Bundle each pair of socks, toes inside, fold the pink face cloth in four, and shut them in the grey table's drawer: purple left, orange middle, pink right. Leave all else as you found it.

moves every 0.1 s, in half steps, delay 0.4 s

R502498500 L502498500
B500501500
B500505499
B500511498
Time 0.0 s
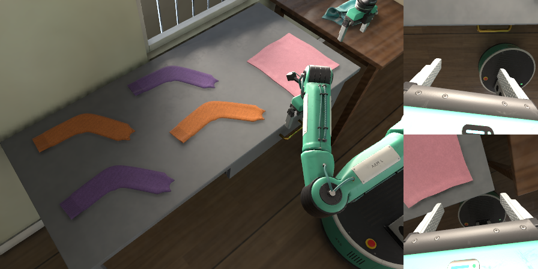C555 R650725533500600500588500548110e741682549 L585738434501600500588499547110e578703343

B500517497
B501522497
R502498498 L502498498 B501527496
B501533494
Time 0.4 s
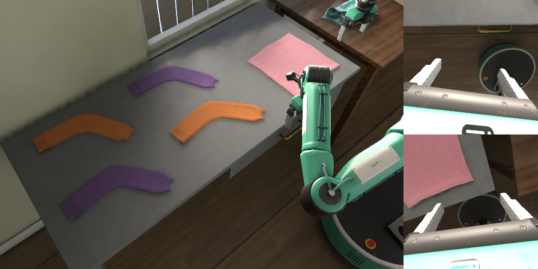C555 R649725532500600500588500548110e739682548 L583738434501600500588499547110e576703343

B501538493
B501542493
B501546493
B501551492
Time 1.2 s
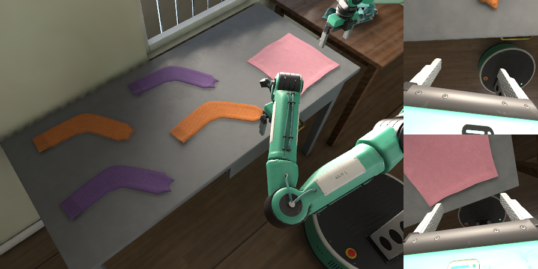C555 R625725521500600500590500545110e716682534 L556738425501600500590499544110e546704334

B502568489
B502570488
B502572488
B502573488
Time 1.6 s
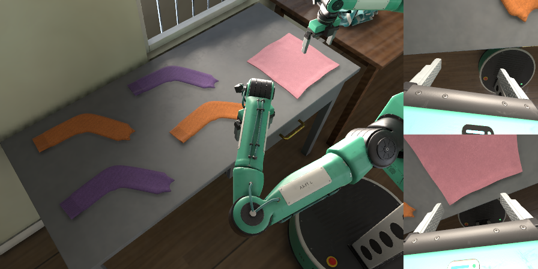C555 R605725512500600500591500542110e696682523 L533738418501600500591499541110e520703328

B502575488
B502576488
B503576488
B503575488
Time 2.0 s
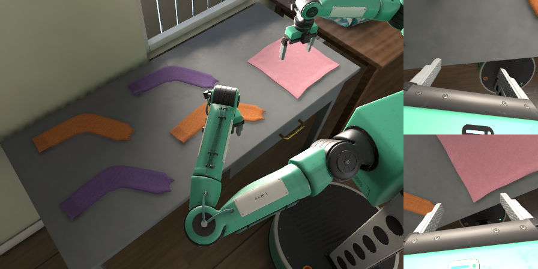C555 R581725503500600500592500539110e673682510 L506738411501600500593499538110e490703322

B502575487
B502575487
B502573488
B502571489
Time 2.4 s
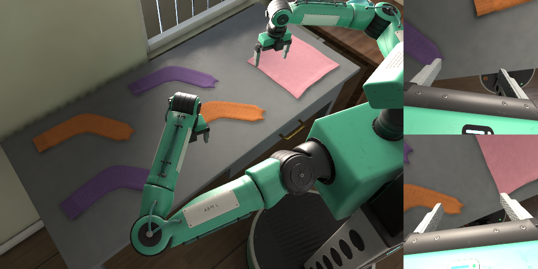C555 R555725493500600500594500535110e648682498 L477738405501600500594499534110e458703316

B502569489
B502567489
B502563490
B502560490
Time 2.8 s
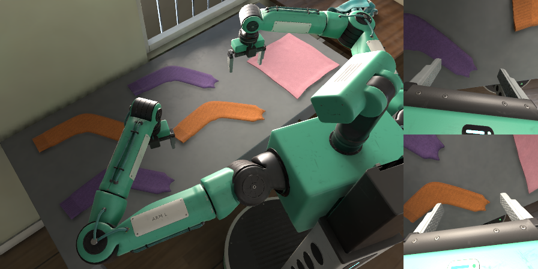C555 R530725486500600500595500532110e623682486 L449738400501600500595499531110e427703312

B502557491
B502553491
B501549492
B501544493
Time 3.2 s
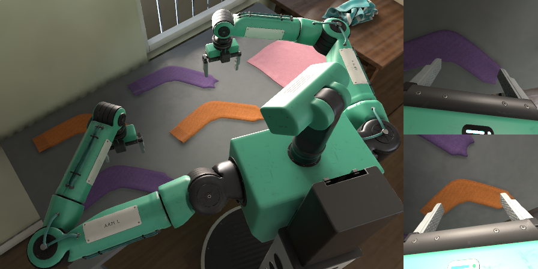C555 R508725480500600500596500529110e601682477 L424738397501600500596499528110e399703309

B501540493
B501535494
B501530495
B501524496
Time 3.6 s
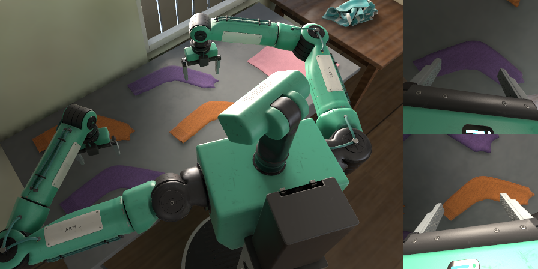C555 R491725475500600500596500527110e583682471 L405738394501600500597499526110e378703307

B500519497
B500514498
B500508499
hold
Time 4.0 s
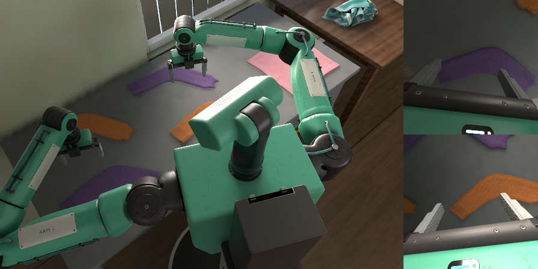C555 R481725473500600500597500525110e575682468 L394738394501600500597499524110e367703307

hold
hold
B499499506
B496496521
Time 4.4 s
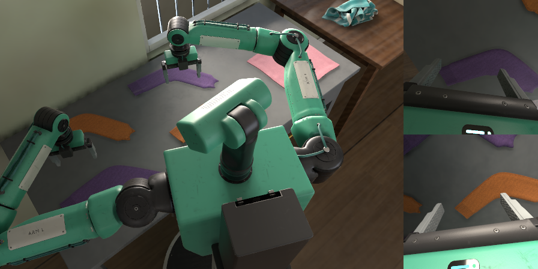C555 R477725472500600500597500525110e569682466 L389738393501600500597499524110e361703307

B492492539
B490488553
B488486561
B488486564
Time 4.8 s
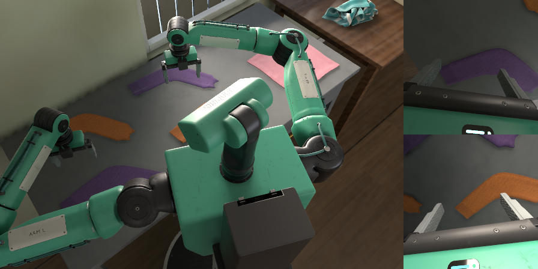C555 R474725471500600499596500527110e567682467 L389738390501600500596499526110e362703302

B489487561
B491489551
B493493535
B497497516
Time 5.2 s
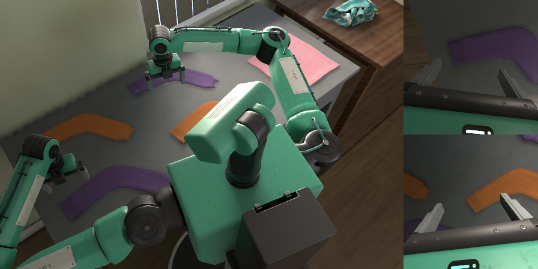C555 R459725457500600500590500543110e550682470 L388738363501600500591499542110e377703272

hold
hold
hold
hold
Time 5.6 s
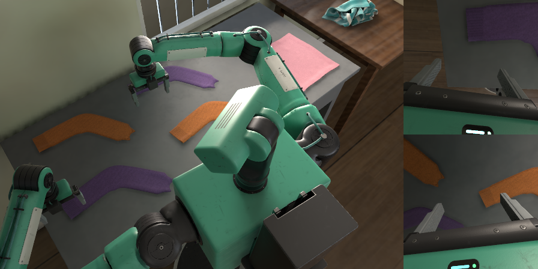C555 R450725448500600500585500553110e539682470 L390738346501600501585499552110e388703255

hold
hold
hold
hold
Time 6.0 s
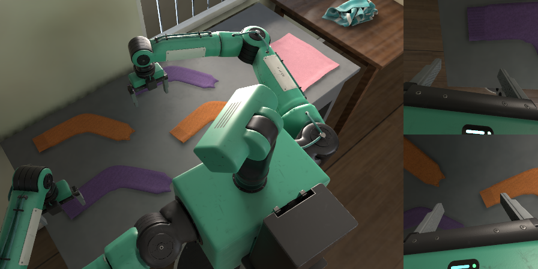C555 R449725448500600500585500553110e539682470 L390738346501600500585499552110e388703255

hold
L502498500
L502500500500498500500
L500500500
L500500500502498498500
L500500502502498498500e499510504
L500502502502496498500e499514504
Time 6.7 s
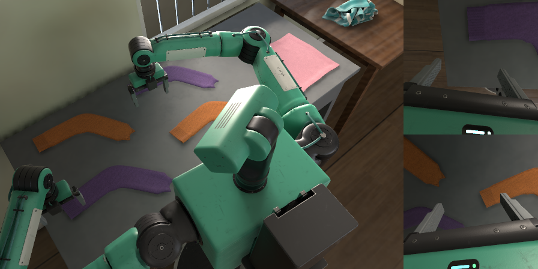C555 R449725448500600500585500553110e539682470 L390738347501600500585499552110e388703255

L498504502502496498500e499512506
L498504502502496498500e500510500
L499504504502496498500e498510502
L499506506502496498500e497512506
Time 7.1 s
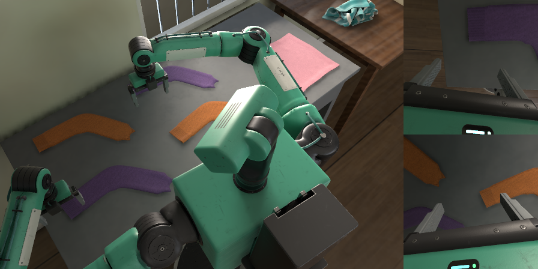C555 R449725448500600500585500553110e539682470 L389739347502600501584497554110e388705256

L497506508504496497500e499514504
L499506508503496495500e499514504
L499506510501496496500e495518509
L500506512501496496500e494516513
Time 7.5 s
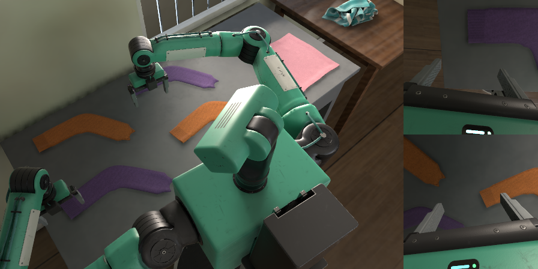C555 R449725448500600500585500553110e539682470 L388740348504600502582495556110e388708256

L500506514503496495500e495516511
L500508516503498495500e494518513
L501508518503498495500e492518517
L503506520503498495500e493518519
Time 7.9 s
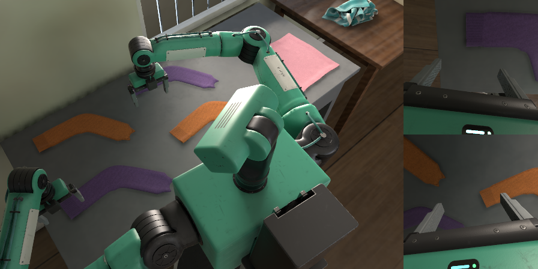C555 R449725448500600500585500553110e539682470 L387742350507600504580491559110e388712258

L503506522501498496500e491516519
L503506524501498496500e489514524
L504506526e488514528
L504504528504500497500e489514526
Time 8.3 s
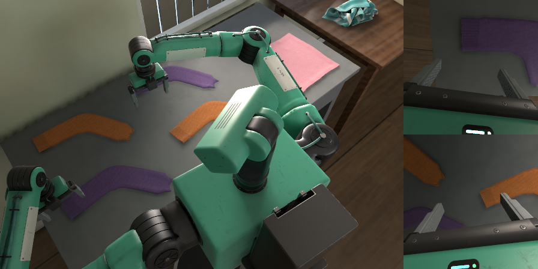C555 R449725448500600500585500553110e539682470 L387744354511599507579487560110e386716261

L504504530e488512530
L506502531502502498500e486510532
L506500531e485508536
L504500532500502498500e485506536
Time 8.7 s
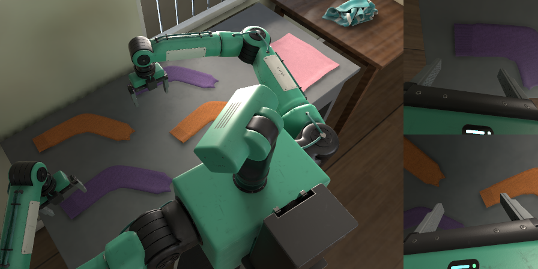C555 R449725448500600500585500553110e539682470 L387746360514599508578485561110e384719267

L505498534e485506536
L507496533500502500500e485502538
L507496533500504502500e485500536
L504494532e487498536
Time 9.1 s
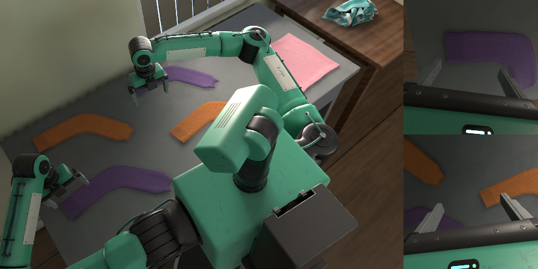C555 R449725448500600500585500553110e539682470 L388747367515599508578483560110e381721274

L504492530500502502500e487492536
L504490530499502504500e485486538
L504490528499504506500e487490536
L502488526499504506500e488488532
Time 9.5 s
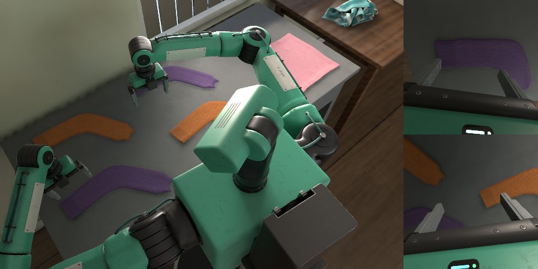C555 R449725448500600500585500553110e539682470 L388746374515599507580484558110e378720282

L501488524499502504500e488482532
L501488524497502505500e488482530
L501488522497502506500e490484528
L499486518499502506500e491480525
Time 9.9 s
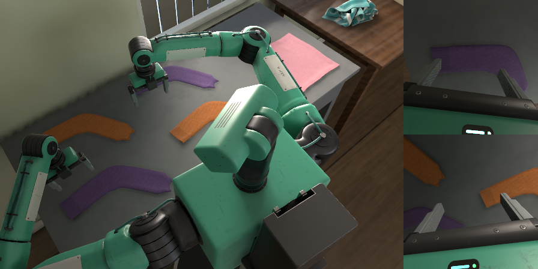C555 R449725448500600500585500553110e539682470 L388745380512599505581487557110e375717289

L498486516499500506500e491478525
L498488514497500506500e493484521
L498488512497500506500e495484519
L498488512e494480517
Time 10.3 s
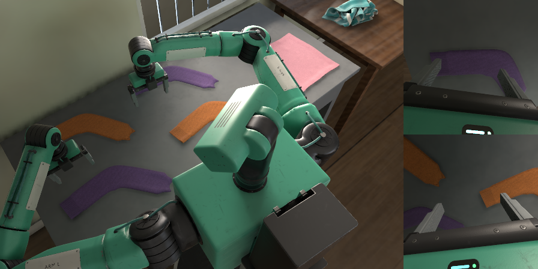C555 R449725448500600500585500553110e539682470 L388743384508600503582491556110e373714293

L497488510499500504500e494484517
L497490508499500506500e496488515
L499490506e498488512
L501492504499500504500e497488510
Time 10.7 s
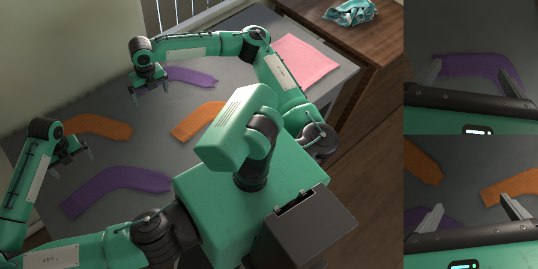C555 R449725448500600500585500553110e539682470 L387741387504600501583496556110e372710297

L500492502e497490508
L500494502
L500496502
hold
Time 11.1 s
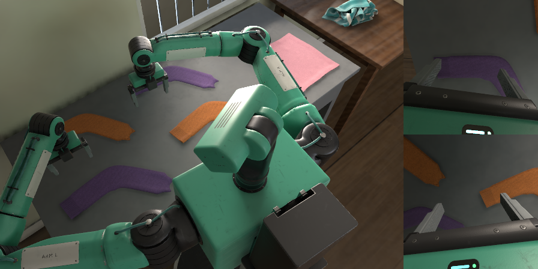C555 R449725448500600500585500553110e539682470 L386739389501600500583499556110e371706300

hold
hold
hold
L504496497
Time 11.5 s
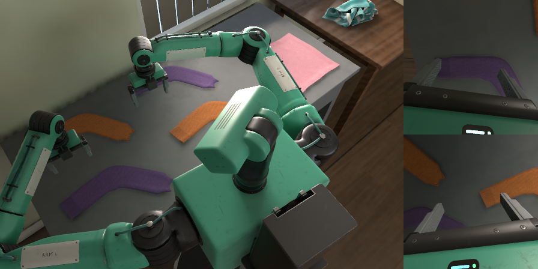C555 R449725448500600500585500553110e539683470 L386739390501600500583499556110e371705301

L506496497
L504496497500500502500
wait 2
R518506516500508500460 L512500531500500500460
R535512531500516500460 L523502561500500500460
R547520548500520502460 L531504589500500500460
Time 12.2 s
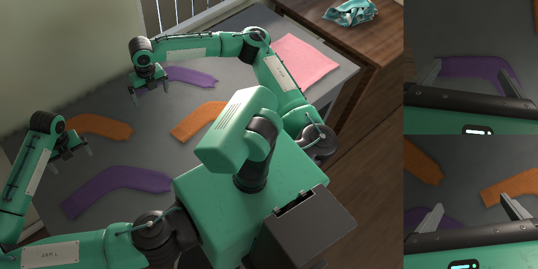C555 R449725448500600500585500553110e539683470 L386738389500600500583500556110e371705301

R552522551500524502465 L532506597502500502470
R554522551500526502500 L534506600
R554522551500526500500 L534506600
R556524553500524500500e554508513 L534506600502500500500
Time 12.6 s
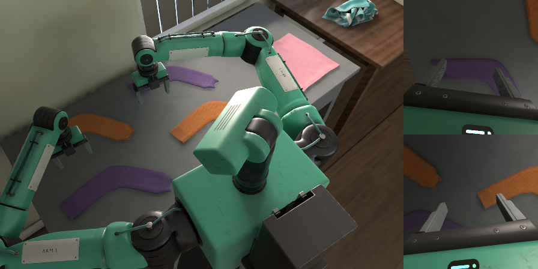C555 R454727453500600500589500546074e546685473 L389739398500600500583500556070e370707313

R556524555500524500500e560512512 L534508600
R556522553500526502500e558516510 L534506600504500501500
R554522553500526502500e551514507 L534506602
R554522553500524500500 L533506602e540496595
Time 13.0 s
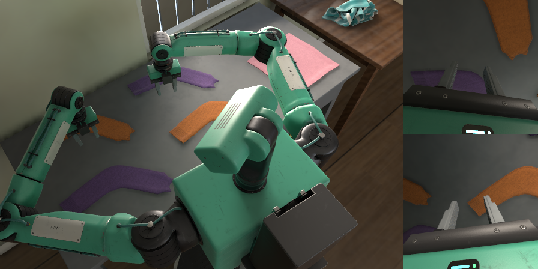C555 R463731463500600500595501531050e555688476 L394740417500600501583500556050e372709330

R554522553500524500500 L532508601502500500500
R554524553502526500500 L532506601
R554524551502526502500 L534508600504500501500
R552524551500526502500 L532506601
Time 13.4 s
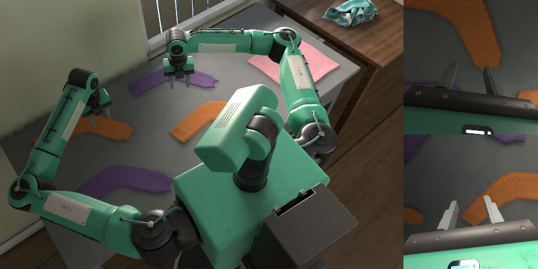C555 R476738476499600500599501510050e571691478 L402743442500600502583499556050e381709356

R554524551500524500500 L532506601504500501500
R552528551500524500500 L533510602506500503500
R549530550500524502500e538512497 L532518601511500505500
R549536548500524502500 L529530593520500511500
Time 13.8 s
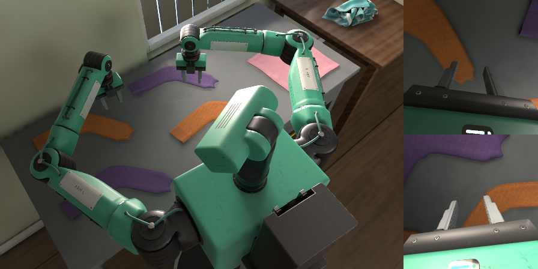C555 R487743487498600501600502492050e582694478 L409745463500600503583499556050e392708375

R547538544500522500500 L526538583527500516500
R538534537500518500500 L520538568527500516500
R528524528502514500500 L513530551522500513500
R516512514502508500500 L506516525515500508500e511508509
